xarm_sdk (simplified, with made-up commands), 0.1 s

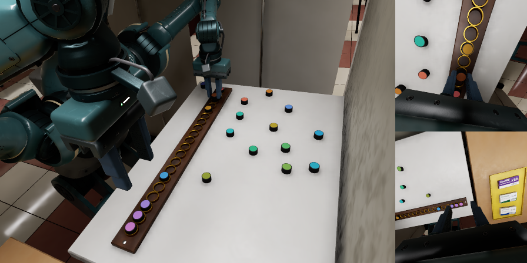R 399 -311 280, 0 0 -100, 0 -100 0, 44. L 287 225 45, 0 0 -100, -100 0 0, 22. Base. Camera 607 -492 532, -38 67 -63, 91 40 -12
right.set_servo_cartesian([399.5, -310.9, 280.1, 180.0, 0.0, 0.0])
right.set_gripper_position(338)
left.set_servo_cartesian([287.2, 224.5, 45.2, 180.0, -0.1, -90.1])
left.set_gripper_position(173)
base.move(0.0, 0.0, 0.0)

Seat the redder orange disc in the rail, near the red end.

left.set_servo_cartesian([287.2, 224.6, 37.6, 180.0, -0.1, -90.1])
left.set_gripper_position(119)
base.move(-0.2, 0.1, 0.0)
